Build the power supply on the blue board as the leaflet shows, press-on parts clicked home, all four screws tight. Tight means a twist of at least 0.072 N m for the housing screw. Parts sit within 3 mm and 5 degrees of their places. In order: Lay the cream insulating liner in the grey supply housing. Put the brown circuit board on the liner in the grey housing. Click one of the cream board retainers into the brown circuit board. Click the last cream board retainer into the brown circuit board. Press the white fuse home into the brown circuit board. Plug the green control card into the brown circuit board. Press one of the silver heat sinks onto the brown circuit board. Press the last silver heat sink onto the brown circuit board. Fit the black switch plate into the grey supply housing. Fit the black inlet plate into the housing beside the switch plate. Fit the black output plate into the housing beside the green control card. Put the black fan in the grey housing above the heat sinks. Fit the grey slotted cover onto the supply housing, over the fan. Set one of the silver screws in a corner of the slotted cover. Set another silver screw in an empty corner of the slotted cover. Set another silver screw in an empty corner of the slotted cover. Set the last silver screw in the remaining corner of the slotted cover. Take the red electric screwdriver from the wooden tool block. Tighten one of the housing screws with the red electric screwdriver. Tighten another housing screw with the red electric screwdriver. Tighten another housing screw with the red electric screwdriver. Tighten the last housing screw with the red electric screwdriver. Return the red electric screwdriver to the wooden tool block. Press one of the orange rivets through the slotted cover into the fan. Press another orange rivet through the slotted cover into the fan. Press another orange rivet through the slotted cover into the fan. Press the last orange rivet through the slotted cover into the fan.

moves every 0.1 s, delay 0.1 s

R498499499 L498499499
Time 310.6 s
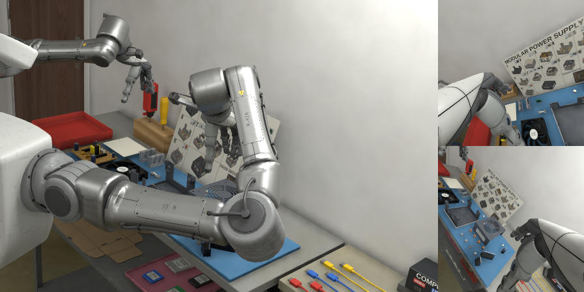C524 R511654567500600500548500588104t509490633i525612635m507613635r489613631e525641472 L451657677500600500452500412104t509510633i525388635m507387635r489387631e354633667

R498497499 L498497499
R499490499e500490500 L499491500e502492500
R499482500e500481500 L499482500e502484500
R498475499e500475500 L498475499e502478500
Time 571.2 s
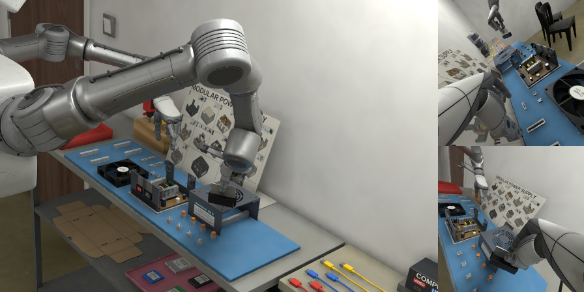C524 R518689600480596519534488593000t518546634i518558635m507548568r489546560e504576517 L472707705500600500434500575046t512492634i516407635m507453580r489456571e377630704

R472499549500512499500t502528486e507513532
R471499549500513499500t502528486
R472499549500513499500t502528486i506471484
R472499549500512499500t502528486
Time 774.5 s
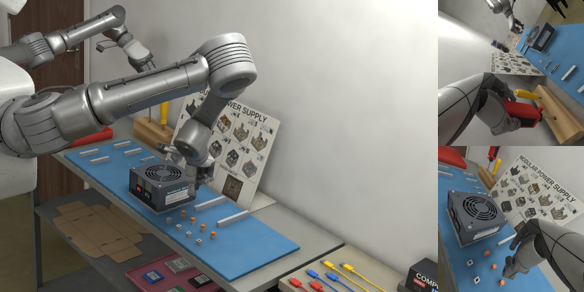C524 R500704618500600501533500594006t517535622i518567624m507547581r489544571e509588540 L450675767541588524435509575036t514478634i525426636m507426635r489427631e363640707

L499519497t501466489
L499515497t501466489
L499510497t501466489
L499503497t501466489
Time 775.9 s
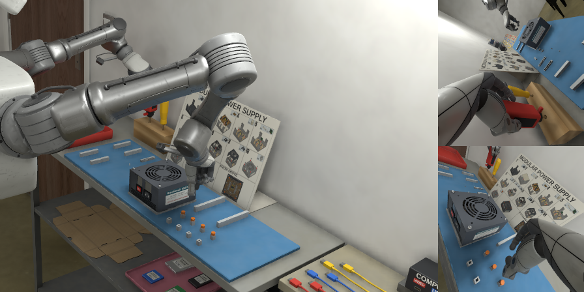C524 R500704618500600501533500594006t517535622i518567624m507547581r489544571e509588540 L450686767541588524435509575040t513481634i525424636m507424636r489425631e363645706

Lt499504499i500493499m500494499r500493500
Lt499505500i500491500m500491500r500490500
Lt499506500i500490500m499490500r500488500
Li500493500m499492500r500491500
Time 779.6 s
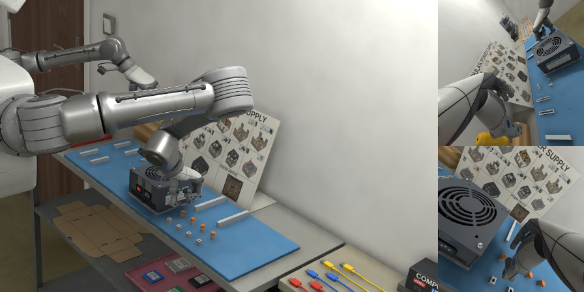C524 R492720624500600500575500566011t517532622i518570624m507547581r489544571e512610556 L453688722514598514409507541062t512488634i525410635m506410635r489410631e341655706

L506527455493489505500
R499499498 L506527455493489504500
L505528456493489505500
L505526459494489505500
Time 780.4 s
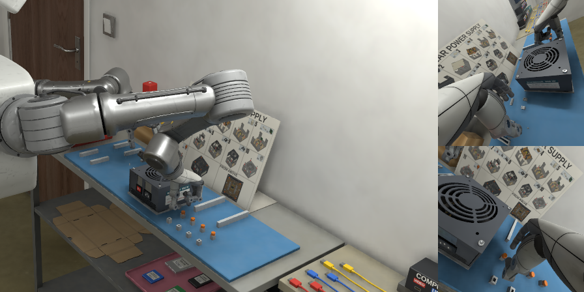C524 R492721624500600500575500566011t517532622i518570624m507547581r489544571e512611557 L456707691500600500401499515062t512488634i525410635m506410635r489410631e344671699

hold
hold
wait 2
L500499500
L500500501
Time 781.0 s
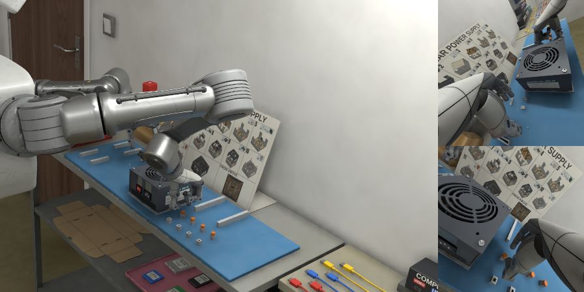C524 R492721624500600500575500566011t517532622i518570624m507547581r489544571e512611557 L456707692500600500401500515062t512488634i525410635m506410635r489410631e344671700

hold
hold
hold
R500506500
R500512501
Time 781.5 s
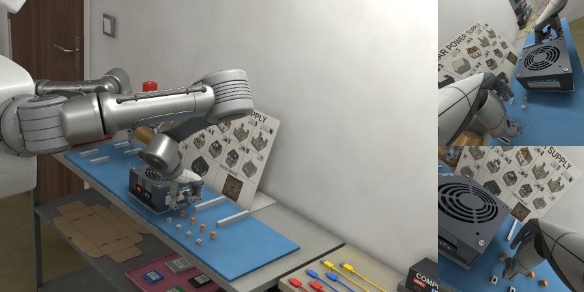C524 R492721624500600500575500566011t517532622i518570624m507547581r489544571e512611557 L456708692500600500401500515062t512488634i525410635m506410635r489410631e345671700

R500513500
R500510499
R499506499
hold
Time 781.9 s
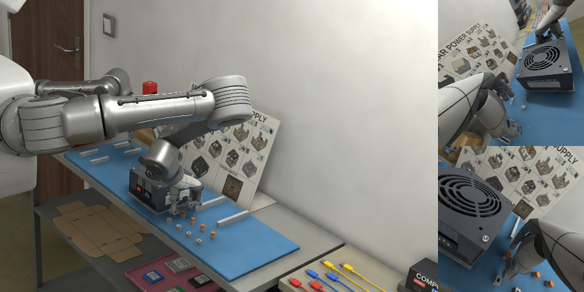C524 R493726625500600500575500566011t517532622i518570624m507547581r489544571e512615558 L456708692500600500401500515062t512488634i525410635m506410635r489410631e345671700

hold
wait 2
Rt500501500i500498499
Rt501504500i501494500
Ri501495500
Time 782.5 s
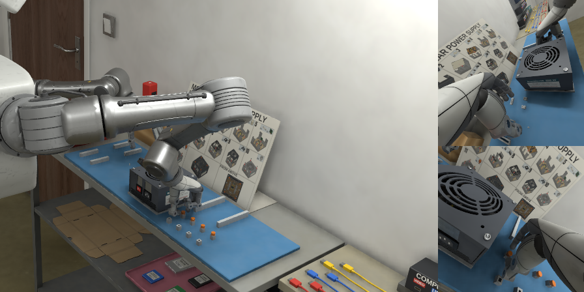C524 R492727625500600500575500566010t517532622i518569624m507547581r489544571e512616558 L456708692500600500401500515062t512488634i525410635m506410635r489410631e345671700

Rt501504500i501495500
Rt501504500i501495500
Rt500504500i500495500
Rt501504500i500498500
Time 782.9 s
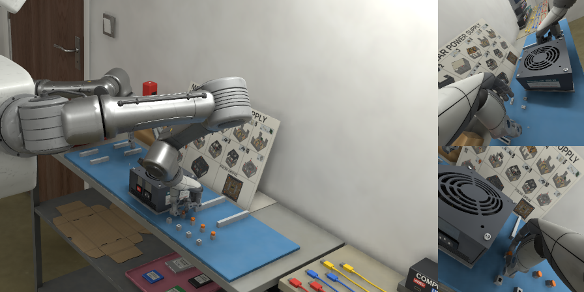C524 R492727625500600500575500566002t518537622i519563624m507547581r489544571e512616558 L456708692500600500401500515062t512488634i525410635m506410635r489410631e345671700

Rt500501500i500498499
Rt500505498i501494496m500500498r500500498
Rt501509497i502489495m500500496r500500497
Rt501510496i502489495r500500497
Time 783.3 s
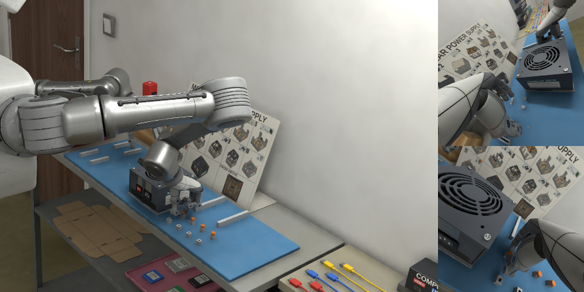C524 R492727625500600500575500566000t518539622i519562623m507547580r489544570e512616558 L456708692500600500401500515062t512488634i525410635m506410635r489410631e345671700

Rt501510496m500500497r500500497
Rt501510496m500500497r500500497
Rt501510496m500500497r500500497
R500499498t501510497m500500497r500501497
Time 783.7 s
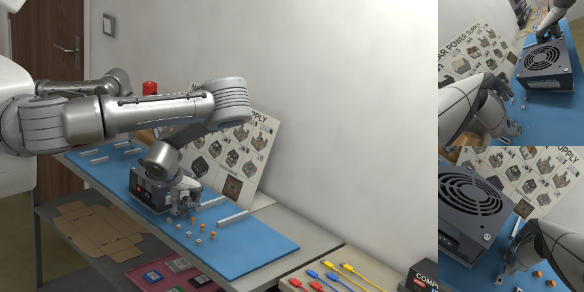C524 R492727625500600500575500566000t518539622i519561623m507548575r489544566e512616558 L456708692500600500401500515062t512488634i525410635m506410635r489410631e345671700

R500495498t501510497m500500497r500501497
R500491499t501510497m500500497r500501497
R500483499t501510496i502490495m500500497r500501497e498486500
R499477501t500507497i501493497m500500497
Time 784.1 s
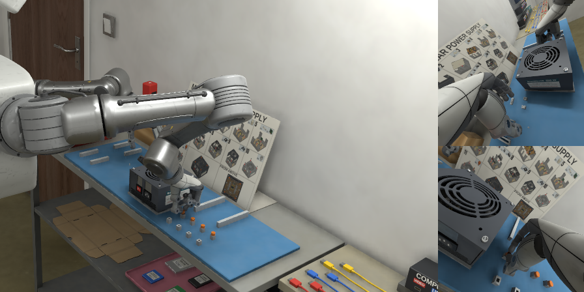C524 R492724624500600500575500566000t518540622i519560623m507548571r489545562e512614558 L456708692500600500401500515062t512488634i525410635m506410635r489410631e345671700

R499469510501499500500t500504498i500496498m500501497r500501499
R499464522502497500500t500504498m500501499
R500461533503495500500t500504498
R500462539503494500500t500504499i501496499r500500501
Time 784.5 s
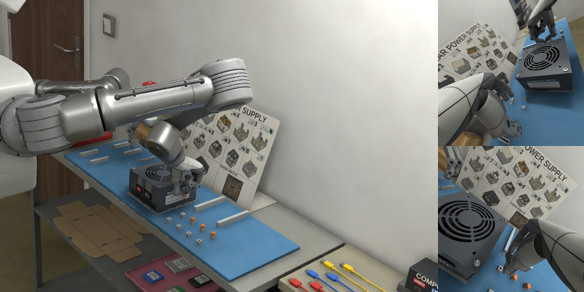C524 R493711631500600502573498568000t518539622i519560623m507548568r489546561e511605557 L456708692500600500401500515062t512488634i525410635m506410635r489410631e345671700

R499464540503493499500
R499468537503494499500
R499482528503495500500t500506498
R500499518502497500500
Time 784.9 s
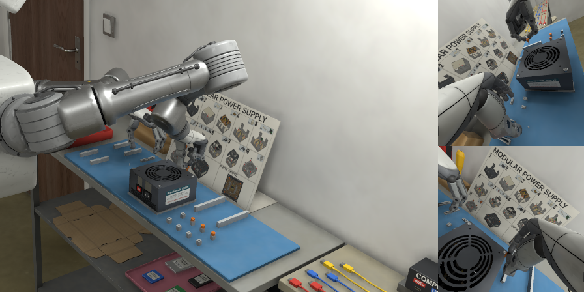C524 R493698647501600506567495574000t518539622i520560624m507549569r489546562e507597562 L456708692500600500401500515062t512488634i525410635m506410635r489410631e345671700

R500515507t500506498i500495498
R500522501t500505498e500516510
R500516499t500505498
R500506499t500505498
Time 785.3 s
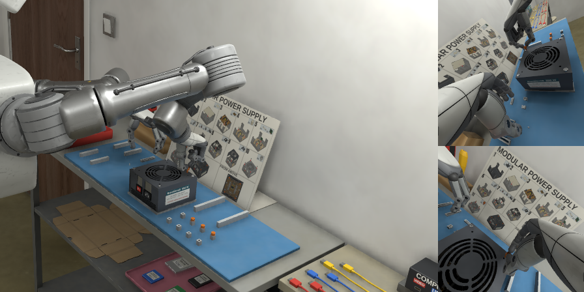C524 R493704651501600507566495575000t518540622i519560624m507549569r489546562e506600566 L456708692500600500401500515062t512488634i525410635m506410635r489410631e345671700

hold
R499499498
hold
hold
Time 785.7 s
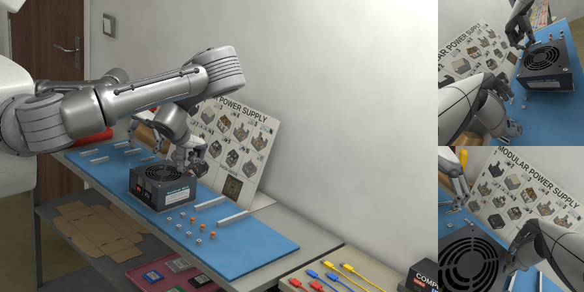C524 R493704651501600507566494575000t518540622i519560624m507549569r489546562e506601566 L456708692500600500401500515062t512488634i525410635m506410635r489410631e345671699

R500499499500499498500
R500499499500499496500
R500500498499500495500
R500500498499500495500t500505498m500499501
Rt500505498
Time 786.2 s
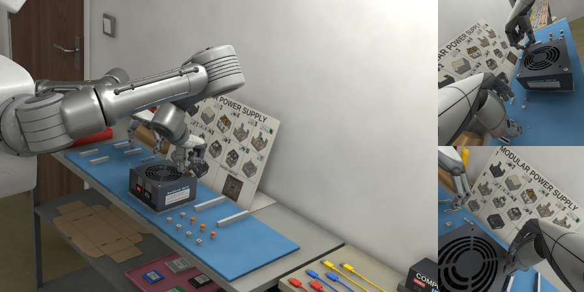C524 R494705651505600506565492576000t518540622i519560624m507549569r489546562e505601568 L456708692500600500401500515062t512488634i525410635m506410635r489410631e345671699

Rt500505498
Rt500505498
Rt500505498
Rt500505498
Rt500505498
Rt500505498
R499500499t500505498
R499501499t499505498
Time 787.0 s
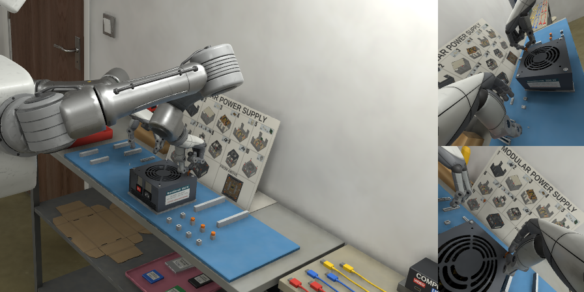C524 R494705651508600506564491576000t518540622i519560624m507548570r489546562e505601569 L456708692500600500401500515062t512488634i525410635m506410635r489410631e345671699

R499503499t499505498
R499503499t499505498
Rt499505498
R500500499t499505498
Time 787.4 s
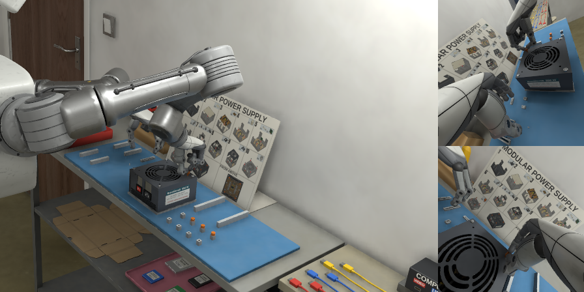C524 R494706651508600506564491576000t518540622i519560624m507548570r489546562e505602569 L456708692500600500401500515062t512488634i525410635m506410635r489410631e345671699

Rt499505498
Rt499505498
Rt499507498i501494497
R500502498t500510496i502491495
R500504498t500511496i502490495m500501499r500500499
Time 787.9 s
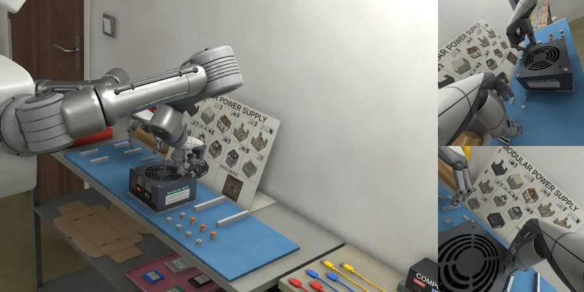C524 R494706651508600506564491576000t518540622i519560624m507548570r489546562e505602569 L456708692500600500401500515062t512488634i525410635m506410635r489410631e345671699

R500505498t500511496i502489495
R499506499t500511496r500501499
R499507499t500512495i502488494m500500499
R500509498t500514494i503486492
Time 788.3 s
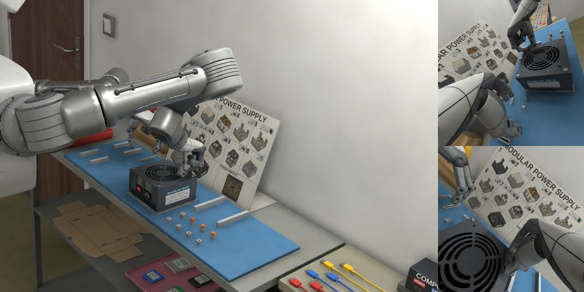C524 R494708651508599506564490576000t518540622i519560624m507549569r489546561e505603570 L456707692500600500401500515062t512488634i525410635m506410635r489410631e345671699

R500512498t500516493i503484491
R500512498t501519492i504482490
R499512499t502521492i502480489
Rt502523491i502478487
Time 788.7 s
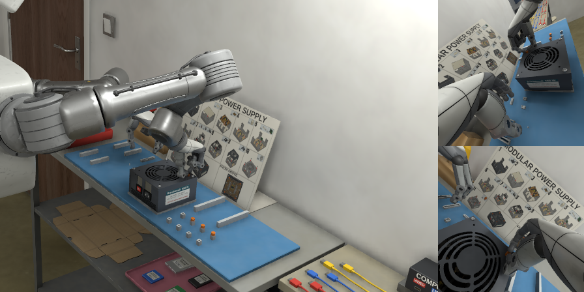C524 R494708651508599507564490576000t518539621i520560623m507548568r489547561e505604570 L456707692500600500401500515062t512488634i525410635m506410635r489410631e345671699

Rt502523491
Rt502523491
R499511498t503523491
R499505498t503523491
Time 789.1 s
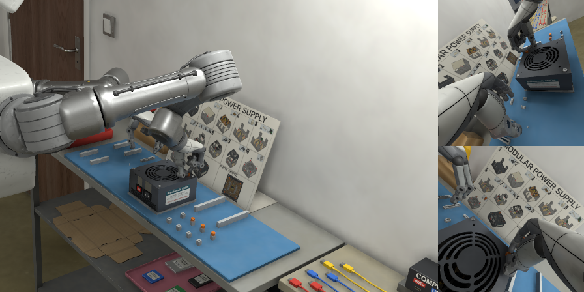C524 R494708651508599507564490576000t518539621i520560623m507548568r489547561e505605570 L456708692500600500401500515062t512488634i525410635m506410635r489410631e345671699

R499500498t503523491
R499500498t503523491 L500499499
R499500498t503523490i504478486
Rt503523490
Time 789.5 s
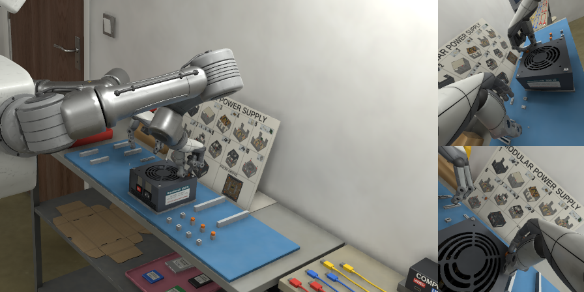C524 R494708651508600506564491576000t518540622i520560624m507548568r489547561e505604569 L456708692500600500401500515062t512488634i525410635m506410635r489410631e345671699

Rt503523490
Rt502517493i504483490
Rt500506498i501494497
Rt500499500i501500500
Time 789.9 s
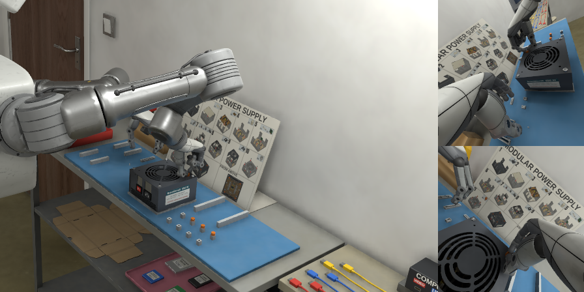C524 R494708651508600506564490576000t518540623i519560624m507548568r489547561e505604570 L456708692500600500401500515062t512488634i525410635m506410635r489410631e345671700

Ri500501500
Rt500498500
Ri500502500
Rt499496500i499504500
Rt499494500i499509500m500499504r500499503
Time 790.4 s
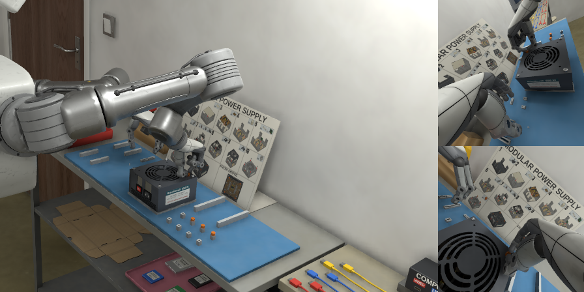C524 R494708651508600506564491576000t518538622i519561624m507548568r489547561e505604570 L456708692500600500401500515062t512488634i525410635m506410635r489410631e345671700

Rt499495500i498509500m500499507r500499506
R500499499i500505500m500498508
R500498499i500501500m499500507r500499506
R500494499i500498500m499500505r500498505
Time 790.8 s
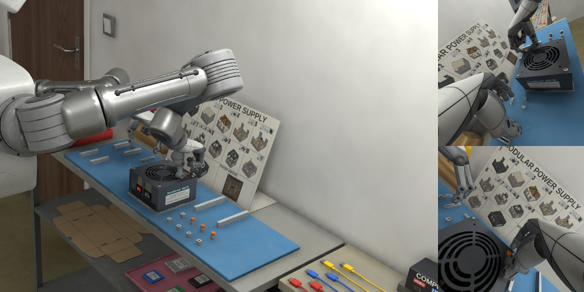C524 R494708651508600506564491576009t517533622i518570624m507547574r489546566e505604570 L456708692500600500401500515062t512488634i525410635m506410635r489410631e345671700

R499488499r500498504
R499482499m500500502
R500480498
R500486498
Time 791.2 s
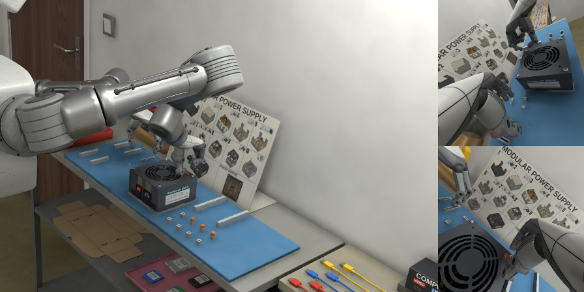C524 R494704651508600506564490576009t517533623i518569624m506547579r489543571e505601568 L456708692500600500401500515062t512488634i525410635m506410635r489410631e345671699

hold
hold
hold
R504506480499503501500t500499500i500501500
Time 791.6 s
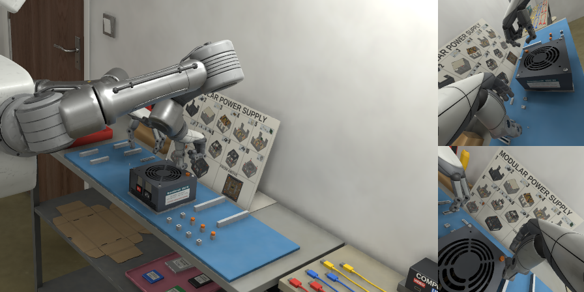C524 R494701651508600506564491576009t517533623i518569624m507547580r489543571e505598567 L456708692500600500401500515062t512488634i525410635m506410635r489410631e345671699

R508513460498505503500
R511516450498506503500e515505471
R511516450498505503500e513505472
R510517452498505503500e513507470
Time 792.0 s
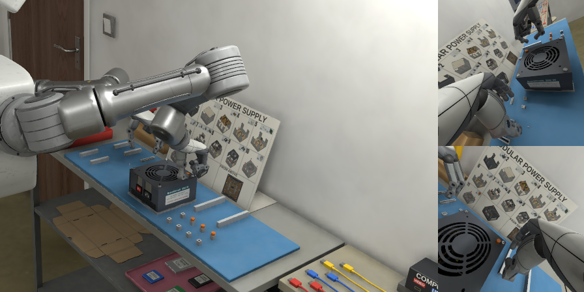C524 R496705638505600504569494572010t517532623i518570624m507547580r489543571e509600559 L456708692500600500401500515062t512488634i525410635m506410635r489410631e345671700

R509518454498506503500e512509471
R508518462498505503500
R506519472498503502500
R503522485499502501500
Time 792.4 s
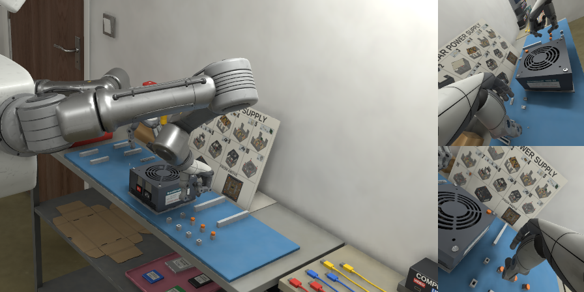C524 R499712620501600501574499567010t517532623i518570624m507547580r489543571e513603547 L456708692500600500401500515062t512488634i525410635m506410635r489410631e345671699

R500523494
R499515499
R499505499
hold
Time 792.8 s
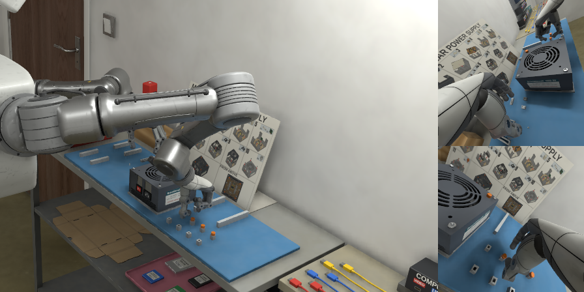C524 R500721616500600500575500566010t517532623i518570624m507547580r489543571e514609546 L456708692500600500401500515062t512488634i525410635m506410635r489410631e345671699

hold
hold
R500505500
R500511501499500500500
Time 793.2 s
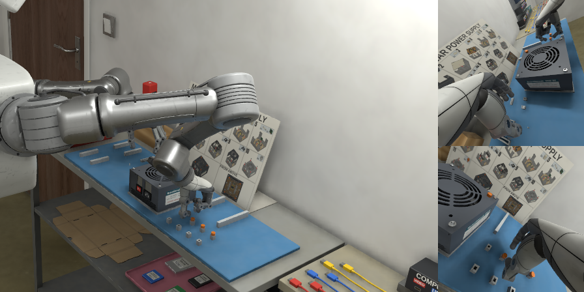C524 R500721616500600500575500566010t517532623i518570624m507547580r489543571e515610546 L456708692500600500401500515062t512488634i525410635m506410635r489410631e345671699

R499513501
R499510500
R499506499
hold
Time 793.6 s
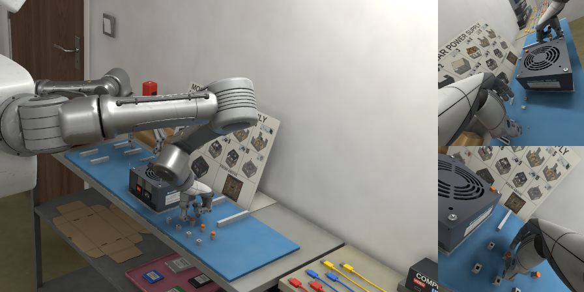C524 R500726616500600499575501566010t517532623i518570624m507547580r489543571e515613548 L456708692500600500401500515062t512488634i525410635m506410635r489410631e345671699

hold
hold
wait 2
R499499500
hold
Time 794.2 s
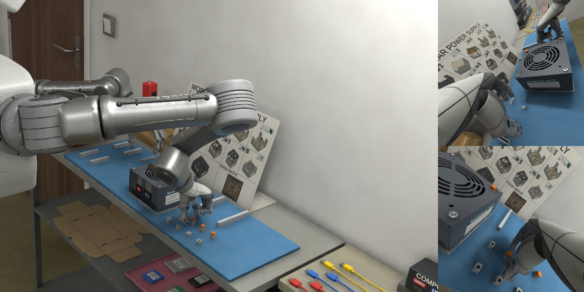C524 R500727616500600500575501566010t517532623i518570624m507547580r489543571e515614548 L456708692500600500401500515062t512488634i525410635m506410635r489410631e345671699

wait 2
Rt500504500i500496500
Rt501506500i501495500
Ri501494500
Rt501506500i501494500
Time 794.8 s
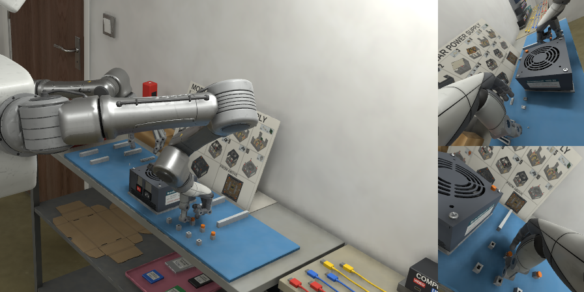C524 R500727616500600500575501566006t517535623i518567624m507547580r489543571e515614548 L456708692500600500401500515062t512488634i525410635m506410635r489410631e345671699

Rt501506500i500494500
Rt501506500i500494500
Rt500503499i500497498
Rt500507496i501493495m500500498r500500498
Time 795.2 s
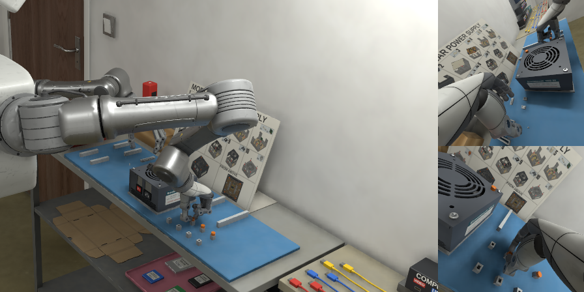C524 R500726616500600500575501566000t518539623i519563625m507547580r489543571e515614548 L456708692500600500401500515062t512488634i525410635m506410635r489410631e345671699

Rt501511495i502489493m500500496r500500497
Rt501509496i502491495r500500497
Rt500505498i501496498m500500497r500500497
Rt500504499m500500497r500500497
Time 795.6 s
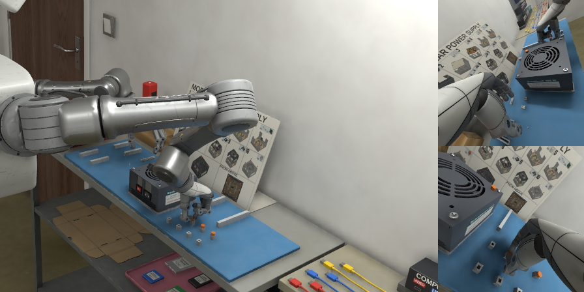C524 R500727616500600500575501566000t518540622i519561623m507547576r489543568e515614548 L456708692500600500401500515062t512488634i525410635m506410635r489410631e345671699

Rr500501498
Rt500504499
R500498499
R500494499
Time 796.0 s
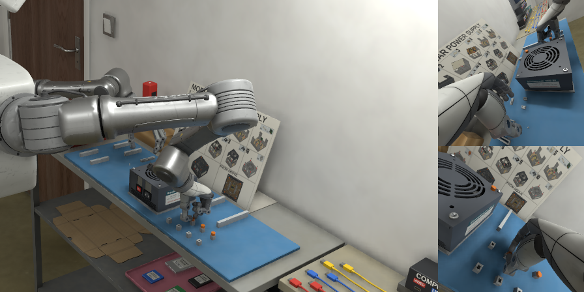C524 R500726616500600500575501566000t518540622i519562623m507547574r489544565e515614548 L456708692500600500401500515062t512488634i525410635m506410635r489410631e345671699

R499488499t500505498i500496499
R499482499t500506498m500501500
R499475499t500506498i500495499m500501498r500501498e497480498
R500468499t500505498i501496498
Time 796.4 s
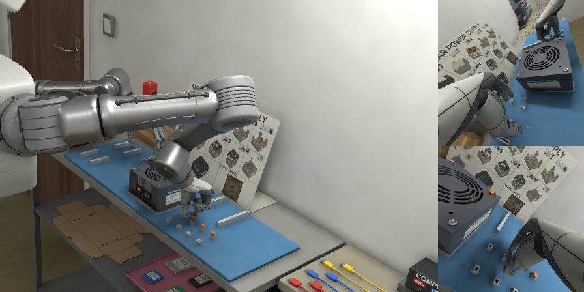C524 R500722616500600500575500566000t518540622i519561623m507547573r489544565e514610547 L456708692500600500401500515062t512488634i525410635m506410635r489410631e345671699

R499463500t500505498m500501497r500501497
R498462501t500506497i501494497
R496465505500501500500t500507497i501493497m500500497r500501498
R493470512t500508497i501492497m500500498r500501498
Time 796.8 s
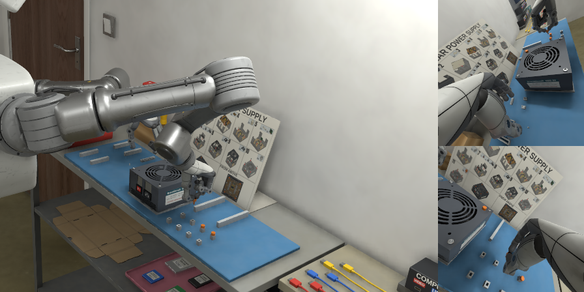C524 R500708617500600500575500566000t518541622i519562624m507548570r489546562e513599543 L456708692500600500401500515062t512488634i525410635m506410635r489410631e345671699

R489477522501503500500t500507497i501493497
R484485531501504499500t500505498i501496498e489495533
R480492539501504499500t500505498e486500543
R477496545502505499500t500506498i501495498e483505549
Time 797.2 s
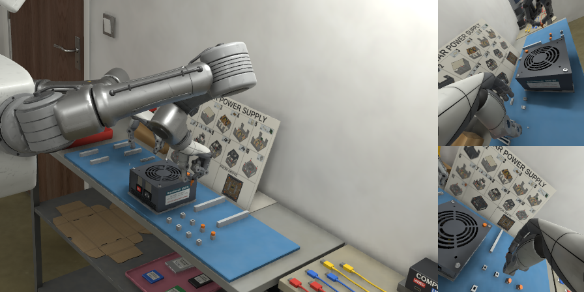C524 R496698625500600501578499563000t518540622i519561624m507548568r489547561e510593550 L456708692500600500401499515062t512488634i525410635m506410635r489410631e345671699

R475498548502505499500t500507497i501494497
R474498549502505499500t500508497i501492497
R475499549502506499500t500509496i501491496
R475499549503506499500t500510496i502490495
